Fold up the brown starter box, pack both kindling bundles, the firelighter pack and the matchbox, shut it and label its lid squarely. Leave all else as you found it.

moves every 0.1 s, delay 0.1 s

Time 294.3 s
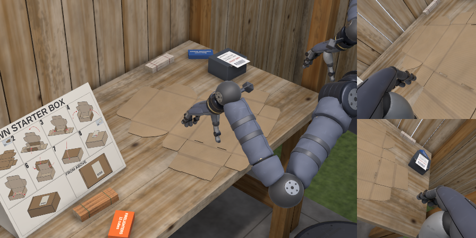C535 R621747671500600500438500578096t515488623i521606624m504606625r487607622l472604602e666686725 L520762606500600499562500421096t515512623i521394624m504394625r487393622l472396602e571760535

hold
R500498500 L500498500
R500492500e500493500 L500492500e500493500
R500485500e500485500 L500485500e501485500
R501479500e500479500 L501479500e500479500
R501475500e501477500 L501475500e498477500
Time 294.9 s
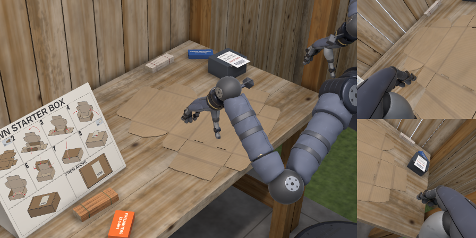C535 R620742671500600500438500578096t515488623i521606624m504606625r487607622l472604602e667682725 L519757606500600499562500421096t515512623i521394624m504394625r487393622l472396602e571757535

R500475500e501477500 L500475500e498477500
R500477500e501478500 L500477500e499478500
R500479500e500479500 L500479500e500480500
R500481500e500480500 L500480500e500480500
R500482500e500481500 L500481500e500481500
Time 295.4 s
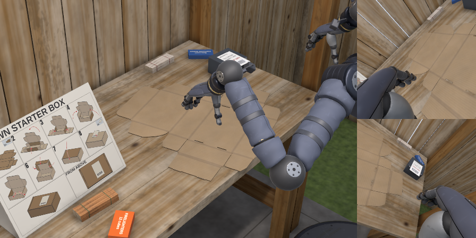C535 R620729671500600500438500578096t515488623i521606624m504606625r487607622l472604602e667670725 L520744606500600499562500421096t515512623i521394624m504394625r487393622l472396602e570744535

R501482500e500481500 L501482500e500481500
R500481500e500481500 L501481500e501481500
R500481500e499481500 L500481500e500481500
R500481500e499481500 L500481500e500481500
R501484500e499482500 L500484500e502482500
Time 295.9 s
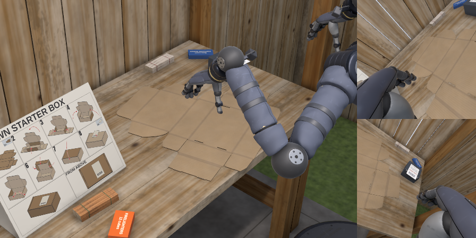C535 R620718671500600500438500578096t515488623i521606624m504606625r487607622l472604602e667659725 L520734606500600499562500421096t515512623i521394624m504394625r487393622l472396602e570734535

R500491500e498487501 L500491500e503487499
R500497500
hold
hold
hold
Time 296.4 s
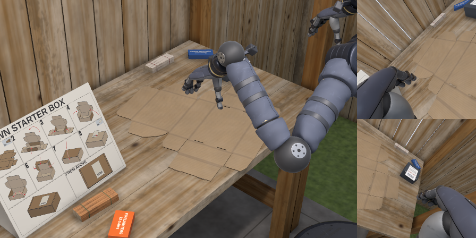C535 R621715671500600500438500578096t515488623i521606624m504606625r487607622l472604602e666654725 L520731606500600499562499421096t515512623i521394624m504394625r487393622l472396602e571729534

hold
B498500501
B490500505
L501499500 B478500512
B466499519
B456499525
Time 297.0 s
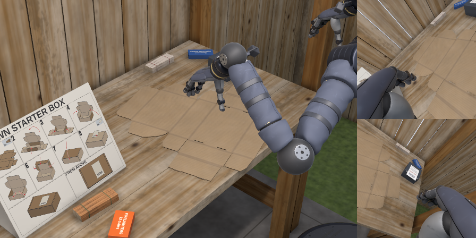C535 R622715668500600499436501577096t515488623i521606624m504606625r487607622l472604602e668654722 L522731602500600499563499422096t515512623i521394624m504394625r487393622l472396602e575728530

L503498495 B448499528
B442498530
B438498534
B436498533
B437498533
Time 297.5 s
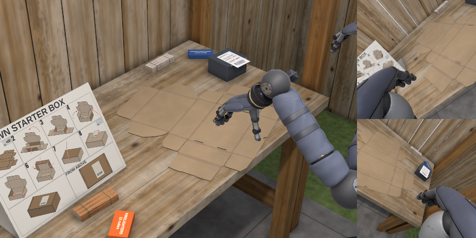C535 R636715640500600500428500570096t515488623i521606624m504606625r487607622l472604602e675654699 L544730562500600499571499430096t515512623i521394624m504394625r487393622l472396602e605729497

B440498532
B446498528
B454499523
B464499518
B475499514
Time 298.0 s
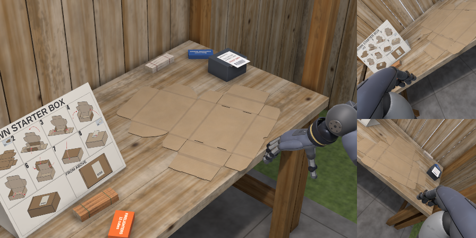C535 R655715611500600500421500561096t515488623i521606624m504606625r487607622l472604602e686654675 L573730524500600500579500439096t515512623i521394624m504394625r487393622l472396602e639729467

B486500507
B499500505
B512500514
L497501503 B525500530
B536501545
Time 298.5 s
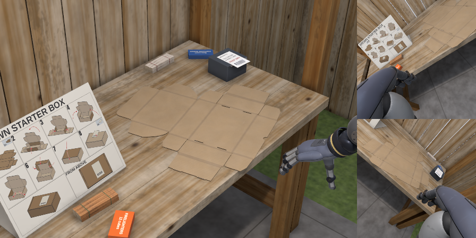C535 R658715606500600500418499558096t515488623i521606624m504606625r487607622l472604602e686654671 L579730515500600500581500442096t515512623i521394624m504394625r487393622l472396602e648729461

L497502499 B546502558
R497501499 L498501498 B554503566
B559504570
B561504572
B560504571
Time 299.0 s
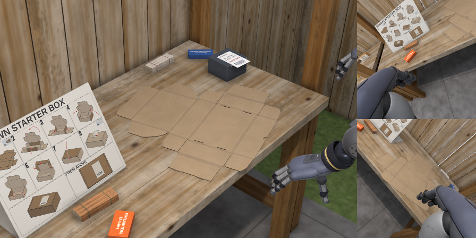C535 R628715604500600500408500539096t515488623i521606624m504606625r487607622l472604602e642654674 L570730499500600499592500460096t515512623i521394624m504394625r487393622l472396602e649729461

L501500499 B557504567
B551503560
L502500499 B542503549
B532502537
L502499501 B520501522
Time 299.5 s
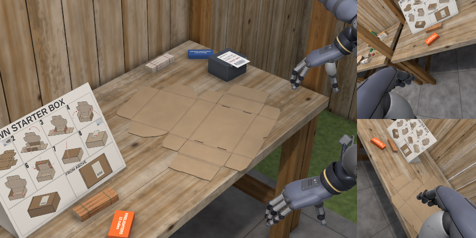C535 R595715594500600500401500516096t515488623i521606624m504606625r487607622l472604602e593654665 L565731478501600500599499484096t515512623i521394624m504394625r487393622l472396602e652729460

B507501505
R504499502 L502498502 B500501491
B499501477
B500501464
L497500502 B500501451
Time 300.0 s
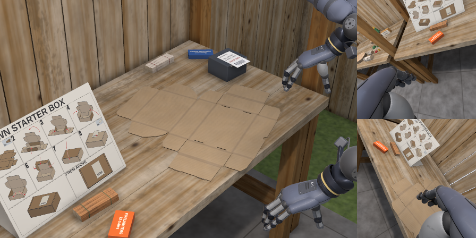C535 R591715594500600500401500515096t515488623i521606624m504606625r487607622l472604602e587654665 L561730478500600500599500485096t515512623i521394624m504394625r487393622l472396602e647729461

B500501441
R500500502 B500501433
L501499501 B500501429
L501499501 B500501427
B500501430
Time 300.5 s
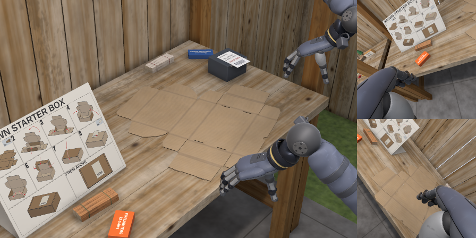C535 R594715612500600500407500537096t515488623i521606624m504606625r487607622l472604602e607654682 L538730505500600499593500462096t515512623i521394624m504394625r487393622l472396602e619728468

B501501435
B501501442
B500501452
L501500499 B500501465
B501501480
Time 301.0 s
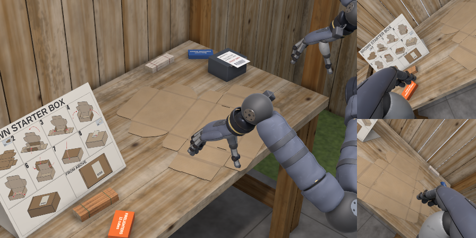C535 R602715628500600500418500558096t515488623i521606624m504606625r487607622l472604602e631654693 L522730538500600499581499442096t515512623i521394624m504394625r487393622l472396602e592728483

R499499498 L500500498
L500500498
hold
R501500500
hold
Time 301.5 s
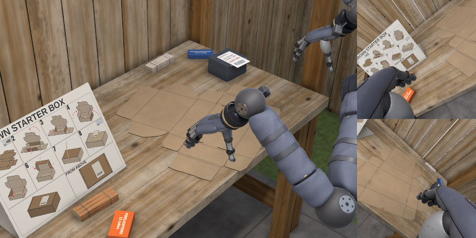C535 R603715630500600500420500561096t515488623i521606624m504606625r487607622l472604602e634654694 L521730543500600499579500439096t515512623i521394624m504394625r487393622l472396602e588729486

hold
hold
B500500500
Rt509505502i500504498m500501500
Rt540530500i501512494m500511498r500505499l500501499
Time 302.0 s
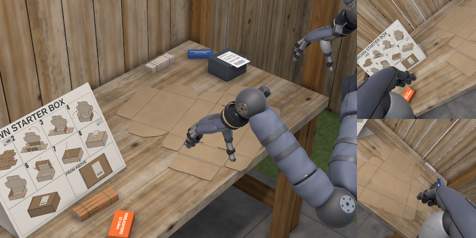C535 R603715630500600500420500561096t515488623i521606624m504606625r487607622l472604602e634654694 L521730543500600499579500439096t515512623i521394624m504394625r487393622l472396602e588729486

Rt559560485i504528483m500526493r498515494l497504497
Rt549584465i505536474m500535486r497524488l493512491
Rt507588452i505529476m500531483r496526484l489518485
Rt483562464i503514486l491516485
Ri501504495m501511489r498510492l494510488
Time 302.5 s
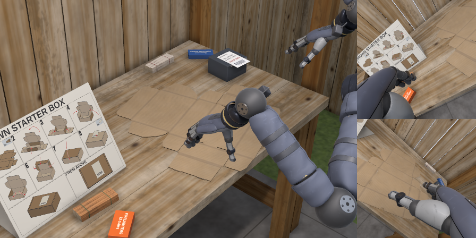C535 R603715630500600500420500561055t579571594i526639603m504642613r485630611l466614596e634654694 L521730543500600499579500439096t515512623i521394624m504394625r487393622l472396602e588729486

Rt488510495i500503496m501506494r499509491l498503496
Rt494503499i500503496l499502497
R499499499
R494498497498498500500t498501499
R486496495496496500500e496512505
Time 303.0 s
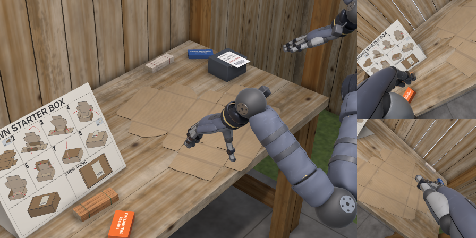C535 R603715630500600500420500561029t556603575i526641601m505653602r483645598l461621588e634654694 L521730543500600499579500439096t515512623i521394624m504394625r487393622l472396602e588729486

R476493493494495500500e493520507
R466490493493494501500e491526508
R458488496491493502500e491532509
R451488502491492502500e491538510
R445491512491493503500e492545510
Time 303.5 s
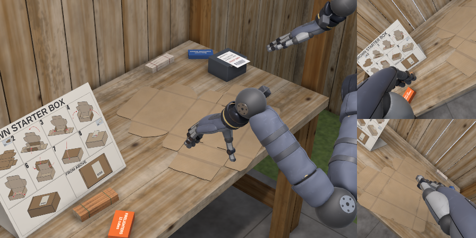C535 R588710627500599488415506552029t555604575i526641601m505653602r483645597l461621588e630665697 L521730543500600499579500439096t515512623i521394624m504394625r487393622l472396602e588729486

R441497525492494503500e493550508
R439506539494496503500e496552507
R441518552497498502500e499555506
R448533563499500500500e502556503
R457547570501501497500e506556501
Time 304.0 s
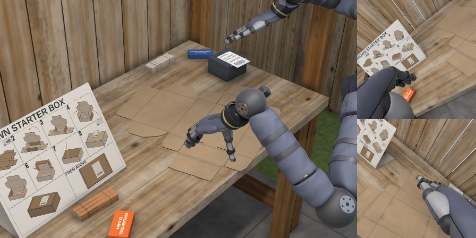C535 R556711642499597476410509542029t555604575i526641601m505653602r483645597l461621588e627692701 L521730543500600499579500439096t515512623i521394624m504394625r487393622l472396602e588729486

R469560573503501495500e509555498
R483571571504501492500e511551496
R496576566505501490500e513544496
R506574558505500490500e514540495
R513568547504499490500e513534494
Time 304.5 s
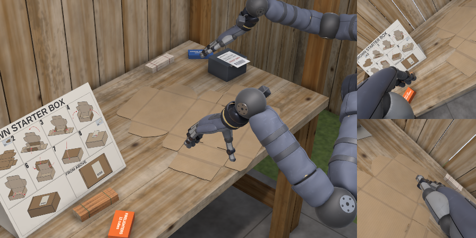C535 R542744680512597480412519543029t555604575i526641601m505653602r483645597l461621588e632719700 L521730543500600499579500439096t515512623i521394624m504394625r487393622l472396602e588729486

R516558536504498491500e511527494
R515543526503499493500e509519496
R511527515502499495500e506511498
R505511506e502505499
hold
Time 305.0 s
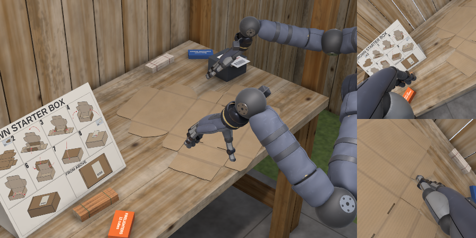C535 R550772698527595486415531542029t555604575i526641601m505653602r483645597l461621588e637732698 L521730543500600499579500439096t515512623i521394624m504394625r487393622l472396602e588729486

hold
hold
R500500500
Lt509495502i500496498m500499500
Lt540471500i501488494m500489498r500496499l500499499
Lt559440485i504472483m500473493r498485494l497496497
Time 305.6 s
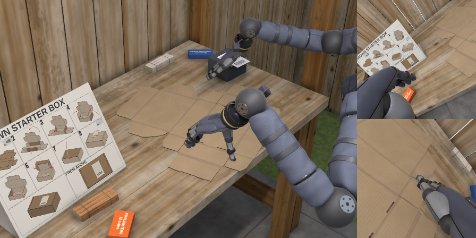C535 R550773698527595486415531542029t555604575i526641601m505653602r483645597l461621588e637733697 L521730543500600499579500439096t520510624i521394624m504393625r487393622l472396602e588729486

Lt549415465i505464474m500465486r497476489l493488491
Lt507411452i505471476m500470483r496473484l489482485
Lt483438464i503486486r497482487l491484485
Li501496495m501490491r498490491l494490488
Li500497496m501494495r499493493l498497496
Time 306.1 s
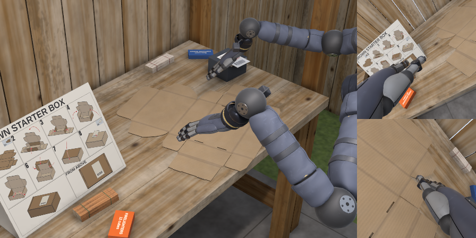C535 R550773698527595486415531542029t555604575i526641600m505653602r483645597l461621587e637733697 L521730543500600499579500439031t565402577i527359601m504353608r483362605l462380589e588729486

Lt494496499i500497496m500496496r499494493l499498497
L500501500m500498497
L499503500501499499500
L496508500501498498500t496498500m500499499e499506504
L494513500502496497500t494498500e498511507
